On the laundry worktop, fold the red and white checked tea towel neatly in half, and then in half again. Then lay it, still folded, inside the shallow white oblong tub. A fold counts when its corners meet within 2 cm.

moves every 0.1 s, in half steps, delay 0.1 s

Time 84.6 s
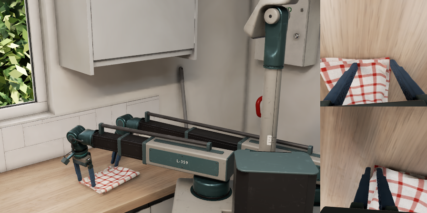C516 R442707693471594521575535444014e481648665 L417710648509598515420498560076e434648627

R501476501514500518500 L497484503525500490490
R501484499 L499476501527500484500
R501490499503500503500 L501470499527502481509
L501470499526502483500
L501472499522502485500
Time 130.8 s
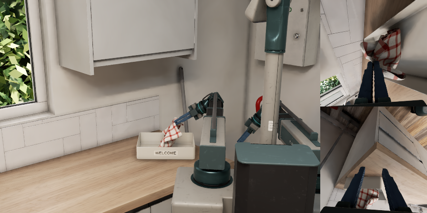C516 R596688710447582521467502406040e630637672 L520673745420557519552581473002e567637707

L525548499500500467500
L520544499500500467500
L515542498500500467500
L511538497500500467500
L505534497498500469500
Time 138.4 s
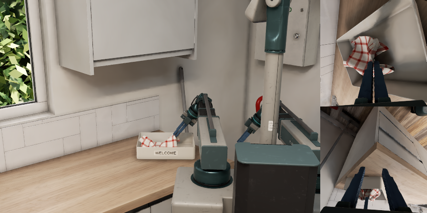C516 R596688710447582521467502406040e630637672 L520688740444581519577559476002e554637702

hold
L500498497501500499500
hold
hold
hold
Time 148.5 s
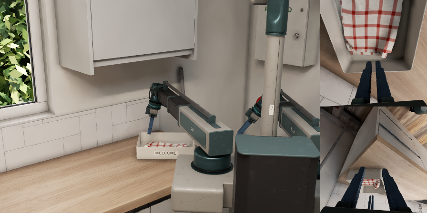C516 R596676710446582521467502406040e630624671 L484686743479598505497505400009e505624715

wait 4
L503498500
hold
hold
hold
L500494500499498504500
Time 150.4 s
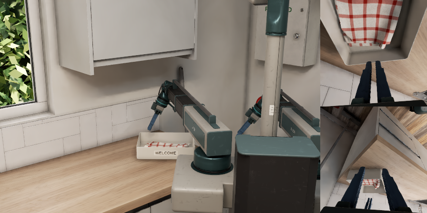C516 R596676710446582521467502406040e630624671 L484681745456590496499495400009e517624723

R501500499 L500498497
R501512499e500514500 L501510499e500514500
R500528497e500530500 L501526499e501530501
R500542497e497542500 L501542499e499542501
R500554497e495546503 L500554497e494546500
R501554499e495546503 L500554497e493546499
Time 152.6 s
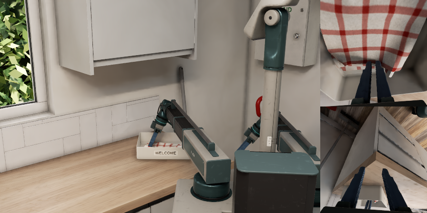C516 R596701710446582521467502406040e630650671 L484707745461592496500495400009e515650723

L501508499499500483500
L501504499
L501500499500500494500
L501500499500500497500
L501500499
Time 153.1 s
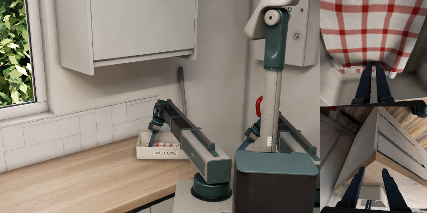C516 R596701710446582521467503406040e630649672 L484709745470595496499495400009e510649723

hold
hold
L501500499499500499511
hold
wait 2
L500500503500502500513
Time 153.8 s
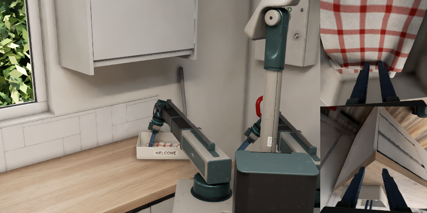C516 R596701710446582521467503406040e630650672 L484709744470595495500495400019e509650723

L500500497
L500500494500500500513
L499500489
L498500490497500500512
L499500486
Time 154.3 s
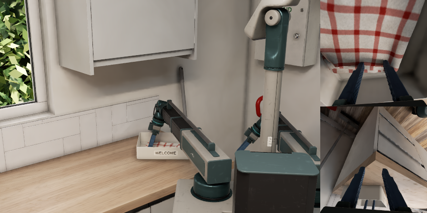C516 R596701710446582521467503406040e630650672 L484709743469595497499496400051e510650721

L498500487497500500513
L499500483
L499500486497500500513
L498500482494500500500
L498500485
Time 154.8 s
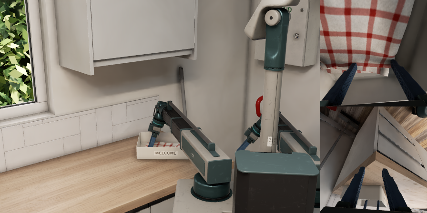C516 R596701710446582521467503406040e630650672 L484709739469595498499497400080e510650717

L498498482
L499498480
L498498485
L498498487
hold
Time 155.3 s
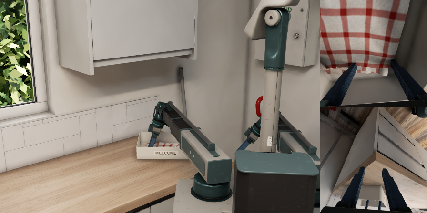C516 R596701710446582521467503406040e630650672 L484709737469595498499498400080e510650714

hold
hold
L500498494493500502500
hold
L500498492493500502500
L498498487493498502500
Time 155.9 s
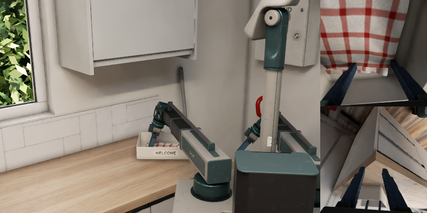C516 R596701710446582521467502406040e630650672 L484709737468595498499497400080e511650713

L499498483494496500500
L499498480497494500500
L497498479497492500500
L498498482497494500500
L498498485496496502500
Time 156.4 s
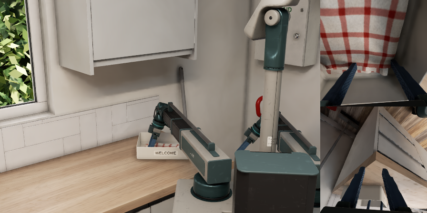C516 R596701710446582521467502406040e630650672 L484709733468595497504498400080e511650711

L499496489496496502500
L500498492
L500496494
L500494494496500504500
L500488497495500512500
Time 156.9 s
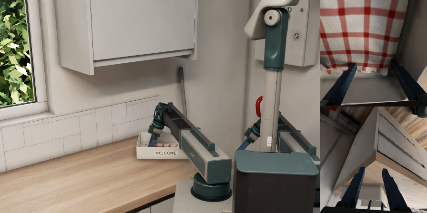C516 R596701710446582521467502406040e630650672 L484709732467594496506498400080e511650710

L500480497496500520500
L500474497496500526500
L501470496496500526500
L501468499496500526500
L501474499497500521500
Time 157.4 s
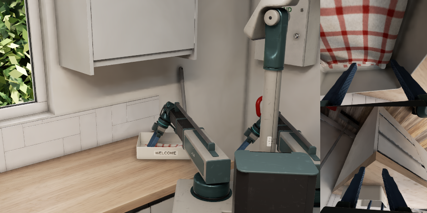C516 R596701710446582521467502406040e630650671 L484704732450586492507495400080e519650711

L501480499498500514500
hold
hold
hold
L500496508501500501487
L500496521504500501462
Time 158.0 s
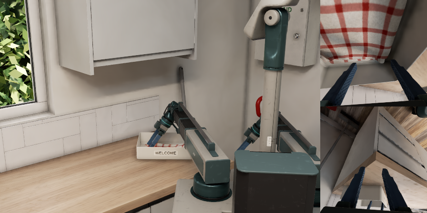C516 R596701710446582521467502406040e630650671 L484701732443582491507494400080e524650712

L499498534507500501500
L498498544510500501460
L497496548511500502500
L498496547511500502460
L498496547511500502473
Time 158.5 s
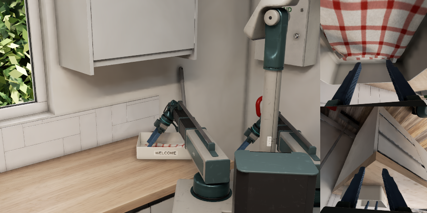C516 R596701710446582521467502406040e630650671 L483701741442582496508501400051e524650718

L500496548513500501500
L499496550513500501500
L498494547510500501500
L499494534507500501500
L500494521504502501500
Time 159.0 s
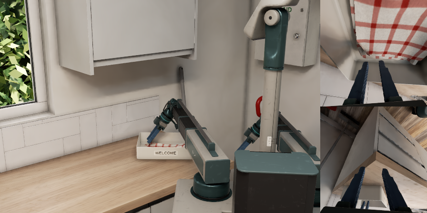C516 R596701710446582521467502406040e630650671 L482701754442581504508511401024e523650726

L499496507
hold
hold
L501496499
L501496499500500500504
L503498500499498499500
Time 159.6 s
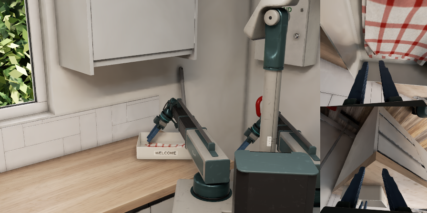C516 R596701710446582521467502406040e630650671 L482701757442581506507513401024e523650728

L504500504497498497513
L507502507493498496500
L509504508488496495500
L507502507
L503500503497500497500
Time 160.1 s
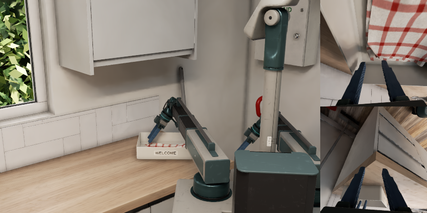C516 R596701710446582521467502406040e630650671 L483702759444583500510506401037e523650733

L501502496500500494500
L500506497501500490500
L500514497502500486500
L501518499502500480500
L500518497502500477500
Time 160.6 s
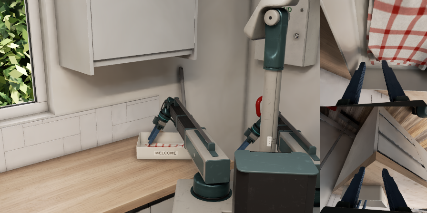C516 R596701710446582521467502406040e630650671 L484705759452588500510506401037e520650734

L499516499503502479500
L501510499503502481500
L501504499502500489500
L501500499
hold
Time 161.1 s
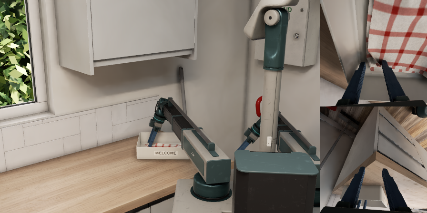C516 R596701710446582521467502406040e630650671 L484709759465594502510506401037e512650733

hold
L501496499500500500463
hold
hold
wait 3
L500496500
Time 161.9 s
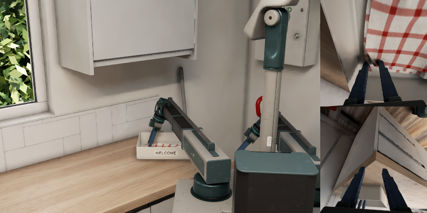C516 R596701710446582521467502406040e630650671 L484709759466594502511505401016e511650733

hold
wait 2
L500496500
L500496503
hold
L501496501
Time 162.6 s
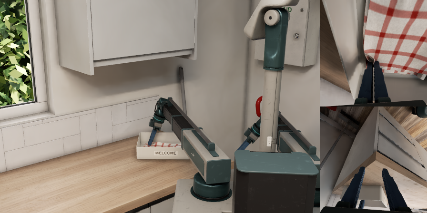C516 R596701710446582521467502406040e630650671 L484709760466594502510506401002e511650734

hold
L500496500
hold
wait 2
L499494499500500503500
L499492499499500507500
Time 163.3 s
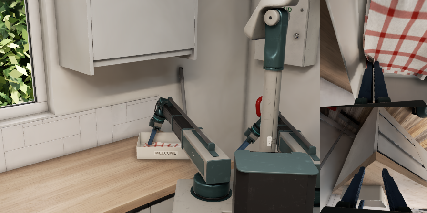C516 R596701710446582521467502406040e630650671 L484709760466594502510506401002e511650734

L497488500501500511500
L494484498501500514500
L490486496499500513500
L487490497
L484494497
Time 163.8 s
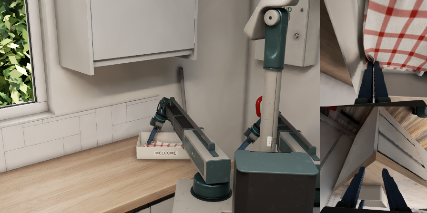C516 R596701710446582521467502406040e630650671 L482707760458591501510506401002e514650734

L484496497
L487496497
L493496496
hold
hold
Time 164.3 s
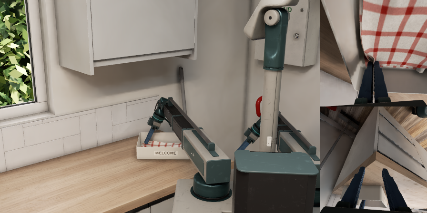C516 R596701710446582521467502406040e630650671 L479706760457590501510506401002e512650734

hold
L500492497499500504500
L498488496499500507500
L497486495501498511500
L494484492499498513500
L491488492
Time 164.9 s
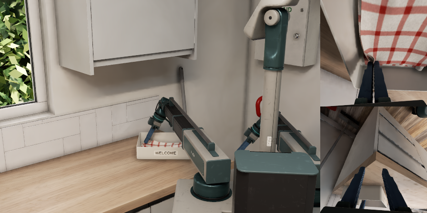C516 R596701710446582521467502406040e630650671 L478705759453588500510506401002e514650734

L487496494500500500500
L485500492
L485500492501500496500
L490500494
hold
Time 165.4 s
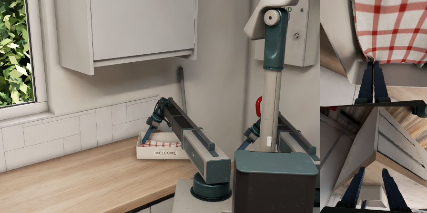C516 R596701710446582521467502406040e630650671 L475705758451587500510506401002e511650733

hold
L500496497
hold
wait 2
L500500500500502497500
L501502501500502494500
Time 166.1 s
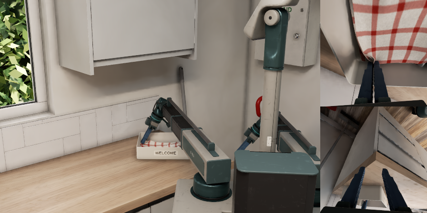C516 R596701710446582521467502406040e630650671 L474705758452588500510506401002e510650732

L500506503497502492500
L502508504497502489500
L502508504495502488500
L500506503495502488500
L500504503497502492500
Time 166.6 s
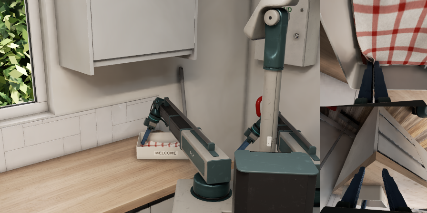C516 R596701710446582521467502406040e630650671 L474707759460592498509502400002e506650735

L501500501498500493513
L503498500500500497500
hold
L500496497
hold
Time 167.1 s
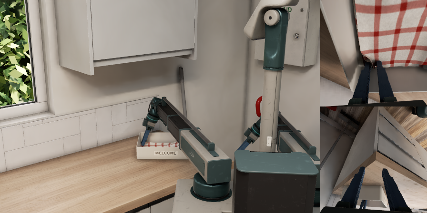C516 R596701710446582521467502406040e630650671 L474708759464593497508500400015e504650736

hold
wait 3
L501492499499502507500
L501486499499502513500
L501478499500502521500
L501470496500502527500
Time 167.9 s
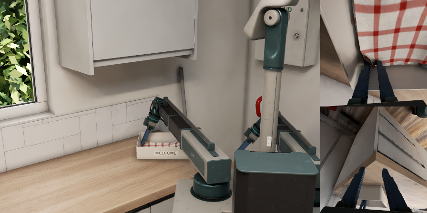C516 R596701710446582521467502406040e630650671 L474707759459591497507500400015e506650736

L505464491499504531500
L509462487497504530500
L509468487498502523500
L506478490501500514500
L502486494500500508500
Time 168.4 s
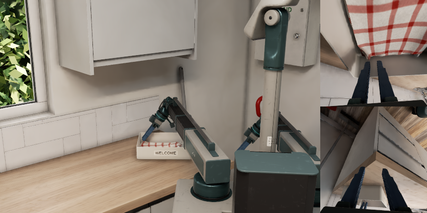C516 R596701710446582521467502406040e630650671 L476699757438579497505500400015e519650733

hold
hold
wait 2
R500494497 L500494497
R500488497 L500488497
R501484499 L500484497
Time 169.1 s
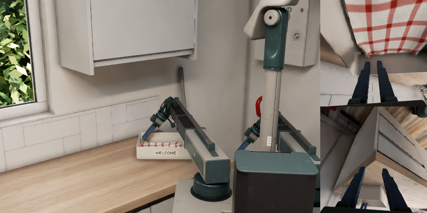C516 R596701710446582521467502406040e630649671 L476698757437578497505500400015e520649733

R501488499
hold
hold
L501502496501500496494
L502508494504498490500
L501514490506492484500
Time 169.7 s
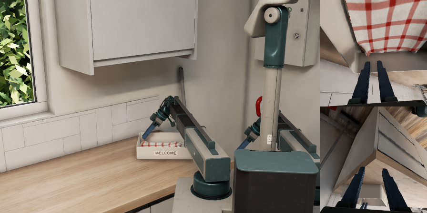C516 R596699710446582521467502406040e630648671 L476698757439579498505501400015e519648733

L501518487509488481500
L502518486509488481500
L503518487509488481500
L502518491507488480500
L500518497506492478500
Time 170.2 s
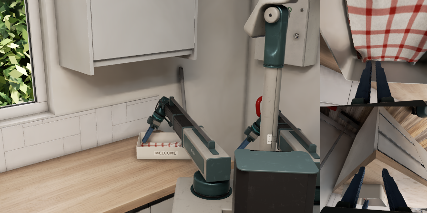C516 R596699710447582521467502406040e630648671 L476703754451587498514506401009e513648730

L501518499506496476500
L501516499504500474500
L501514499501502474500
L501512499502500477500
L501506499502500483500
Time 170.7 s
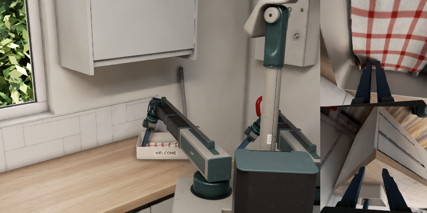C516 R596699710447582521467502406040e630648671 L476708754471596500519506402009e502648729

L501502499502500489500
L501500499501500493497
hold
hold
hold
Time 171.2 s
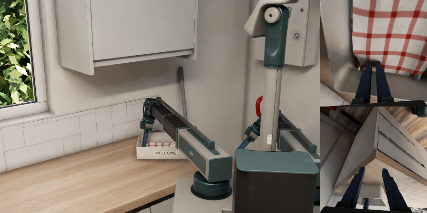C516 R596699710446582521467503406040e630648671 L476709754481598501520505402007e496648729

L500498500501500501507
hold
hold
L500498500500500500515
hold
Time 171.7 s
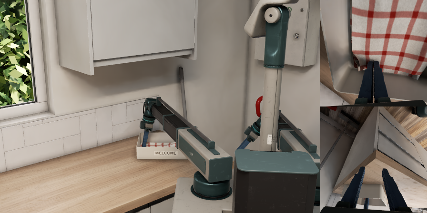C516 R596699710446582521467502406040e630648672 L476709754481598502520505402002e497648729

hold
hold
L499498499500500500509
L499498501
L499498504500500500510
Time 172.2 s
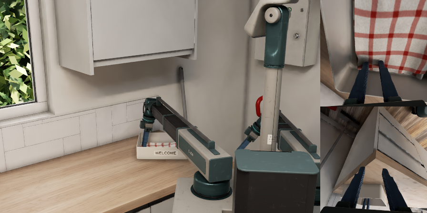C516 R596699710446582521467503406040e630648672 L476709754481598501520505402024e496648730

L498498509
L498500509500500500509
L498500511
L496500510
L497500513
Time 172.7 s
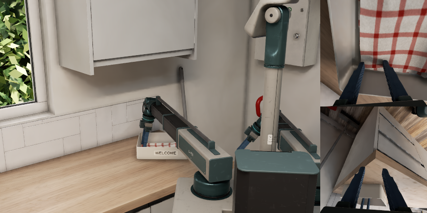C516 R596699710446582521467503406040e630648672 L476709756482598500520503402043e495648732

L497500513
hold
L498500509501500501500
L499500507499500501500
L498498506499500501500
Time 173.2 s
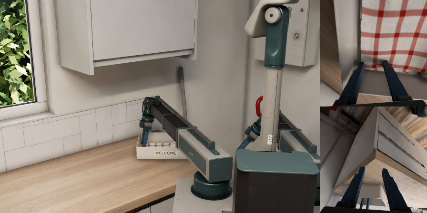C516 R596699710446582521467503406040e630648672 L475709758482598498520502402043e495648735

L499498504
L499496504502500504500
L500494503499500510500
L499490501500500518500
L499484501499500526500
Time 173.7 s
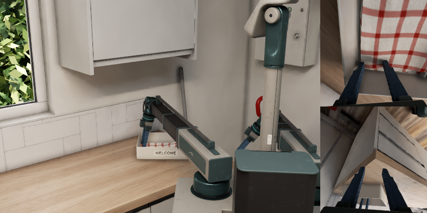C516 R596699710446582521467502406040e630648672 L475709758479598496520500402042e497648736

L501476499497500530500
L503472497497500530500
L502468494497500530500
L504466493496500529500
L505468494496500526500
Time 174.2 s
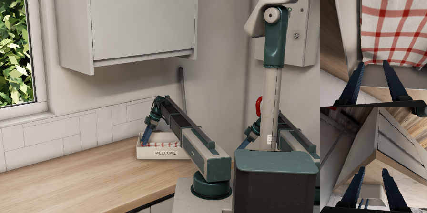C516 R596699710446582521467502406040e630648671 L475704758456590494519503402042e509648737

L503474497497500519500
L500482497499500510500
hold
hold
L501496499500500500500
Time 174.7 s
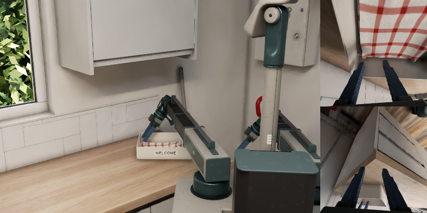C516 R596699710446582521467502406040e630648671 L476700758444582492519503402042e516648737

hold
L507496498500504500500
L515498498501512499500
L527500494500520497500
L539500492498528496500
L546500493501534496500
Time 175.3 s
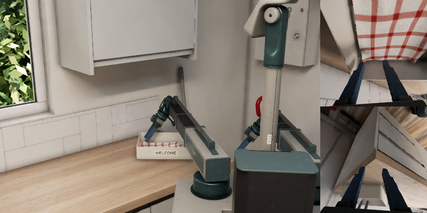C516 R596699710446582521467502406040e630648671 L480700757445583497509503400042e519648734

L548500492501536496500
L548498492500536497500
L549496493500538500500
L549494493501538501500
L548494492501536501500
